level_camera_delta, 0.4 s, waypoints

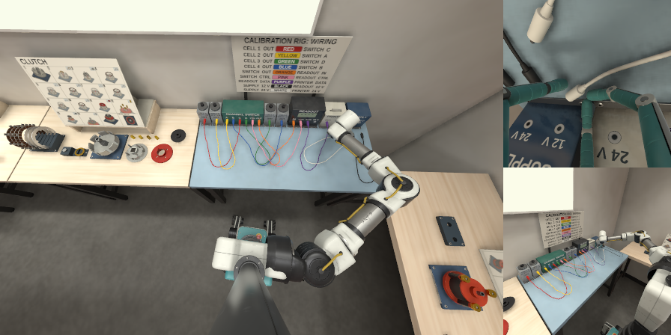R 558 905 604, 37 85 38, -72 0 70, 21, tips 0 -36 199, 5 3 198, -8 5 199. Base. Camera 917, 0 93 36, 100 0 0

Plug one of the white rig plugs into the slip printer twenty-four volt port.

R500503499500500500492t500516500i503501501m500500500 B500500500
